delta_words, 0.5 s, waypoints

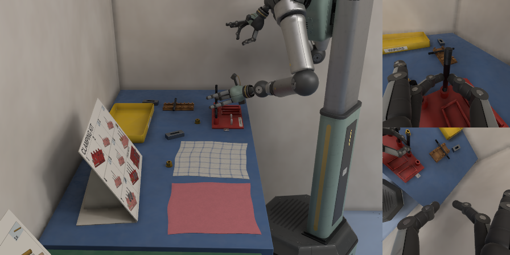R 243 542 2139, -59 80 7, -62 -51 60, 24, tips 0 -22 145, 23 103 129, 0 20 147, -23 100 131. L 116 763 1921, -81 34 47, 51 2 86, 4, tips 0 11 144, 23 -84 143, 0 -11 146, -23 -87 141. Base. Camera 1699, -1 43 90, 100 2 0

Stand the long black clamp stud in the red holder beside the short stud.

R right 0 cw 1 close 1t500500500i500500500m500500499r500503497 L down 14 tipaway 0 close 4t500481490i500495497m500529483r500498499 B500501500
